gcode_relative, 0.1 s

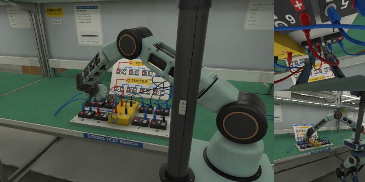R 390 622 922, 77 8 -63, -11 99 0, 28. Base. Camera -438 103 1357, 86 34 -37, 37 -93 -1

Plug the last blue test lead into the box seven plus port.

G91 G1 X-8.0 Y-3.1 Z21.9 A0.2 B0.2 C-0.2 S28.1
